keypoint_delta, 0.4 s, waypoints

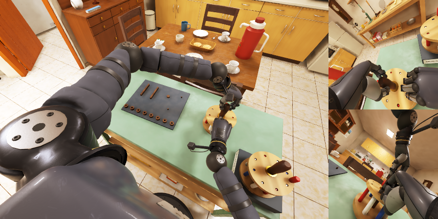R 251 580 367, 25 67 70, 23 -74 63, 0, tips 21 44 80, 17 48 125, 6 44 75, -10 40 66, -23 39 60. L 292 513 408, -1 100 0, -99 -1 -11, 23, tips 16 -27 124, 24 -65 125, 5 -66 125, -10 -41 57, -21 -40 52. Base. Head 39 52. Camera 673, 0 79 61, 100 0 0

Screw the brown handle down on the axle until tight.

R500500500t500500500i500497499m500499500r500500501l500499501 L500499501519501520483500484t498481495i499508498m500510496r500498499l500499499 B500500500
